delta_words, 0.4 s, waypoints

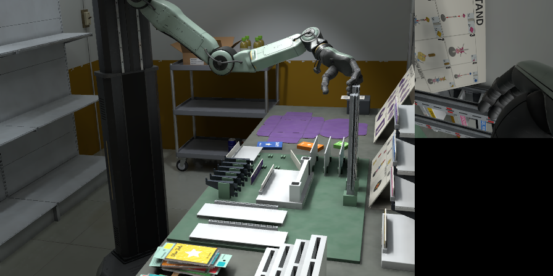R 412 378 1666, -31 56 -77, 92 -4 -40, 57, tips 20 14 149, 27 90 150, 6 90 150, -16 92 145. Base. Camera 705, -1 30 95, 100 5 0

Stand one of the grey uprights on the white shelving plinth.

R right 41 up 31 near 22 tipnear 14 ccw 4 tipleft 7 close 8t500506500i501499500m500498500r500498500 B500500500
